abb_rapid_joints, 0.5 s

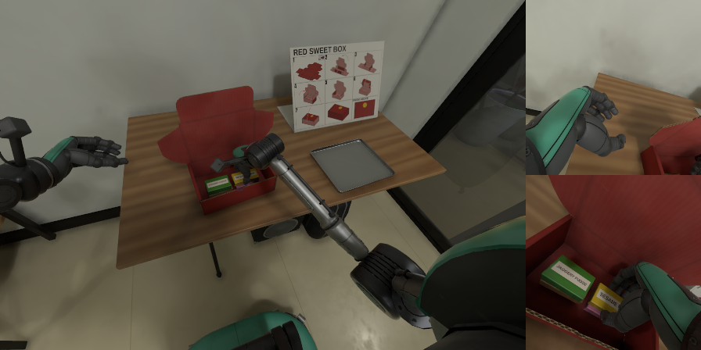R joints 25 16 -23 104 8 -75 22, 549 -131 743, 1 1 -100, 100 9 1, 35, tips 15 20 125, 21 70 126, 4 70 126, -12 69 122, -27 66 109. L joints 23 38 -15 110 44 -48 65, 591 163 873, 28 -76 -59, -93 -36 2, 36, tips 15 -21 124, 21 -72 125, 4 -72 125, -12 -73 122, -28 -75 109. Torso joints 203. Base. Head -20 41. Camera 153 -28 1245, 58 -25 -77, -33 -94 6
T_ROB_R: MoveAbsJ [24.6,16.2,-23.0,103.7,8.1,-75.2,21.8], vmax, fine, tool0;
T_ROB_R: g_MoveTo 35.2;
T_ROB_R: Set_thumb [15.3,19.6,124.5];
T_ROB_R: Set_index [21.2,69.9,125.8];
T_ROB_R: Set_middle [3.6,69.6,125.8];
T_ROB_R: Set_ring [-12.2,68.8,121.8];
T_ROB_R: Set_little [-27.1,65.7,109.2];
T_ROB_L: MoveAbsJ [22.6,38.2,-14.7,110.0,44.2,-47.5,65.0], vmax, fine, tool0;
T_ROB_L: g_MoveTo 35.5;
T_ROB_L: Set_thumb [14.9,-21.5,124.3];
T_ROB_L: Set_index [20.9,-72.0,125.0];
T_ROB_L: Set_middle [4.4,-72.1,125.2];
T_ROB_L: Set_ring [-12.4,-73.2,121.9];
T_ROB_L: Set_little [-27.8,-74.8,109.4];
Set_torso [203.4];
Set_base [0.0,0.0,0.0];
Set_head [-19.6,41.4];

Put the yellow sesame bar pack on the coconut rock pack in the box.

T_ROB_R: MoveAbsJ [24.5,16.2,-23.0,103.6,7.9,-74.8,21.9], vmax, fine, tool0;
T_ROB_R: g_MoveTo 39.7;
T_ROB_R: Set_thumb [15.2,16.5,124.6];
T_ROB_R: Set_index [21.2,72.5,125.6];
T_ROB_R: Set_middle [3.6,72.1,125.7];
T_ROB_R: Set_ring [-12.4,71.8,121.7];
T_ROB_R: Set_little [-27.0,68.2,109.2];
T_ROB_L: g_MoveTo 35.8;
T_ROB_L: Set_thumb [15.3,-22.0,124.3];
T_ROB_L: Set_index [20.9,-72.0,125.5];
T_ROB_L: Set_middle [4.4,-72.4,125.3];
T_ROB_L: Set_little [-27.9,-74.9,109.4];
